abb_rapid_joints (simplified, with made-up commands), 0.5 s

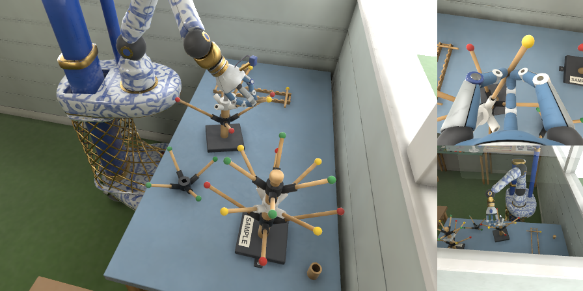R joints 5 23 -50 105 69 52 29, 525 -296 240, 66 2 -75, -37 -86 -35, 3, tips 0 -14 146, 6 5 144, -4 5 144. Torso joints 457. Base. Camera 469 -1070 819, -4 70 -71, 100 7 1
MoveAbsJ [4.6,23.4,-50.5,105.4,69.5,52.2,28.7], v10, fine, tool0;
g_MoveTo 2.8;
Set_thumb [0.0,-13.6,145.6];
Set_index [6.5,4.9,143.7];
Set_middle [-4.2,4.9,143.9];
Set_torso [457.1];
Set_base [0.0,0.0,0.0];

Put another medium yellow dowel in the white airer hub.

MoveAbsJ [4.2,22.3,-50.5,107.7,69.6,51.2,27.3], v30, fine, tool0;
g_MoveTo 0.3;
Set_thumb [0.0,1.5,136.7];
Set_index [-8.5,-5.2,132.8];
Set_middle [10.8,-6.0,132.1];
Set_base [0.2,0.0,0.0];
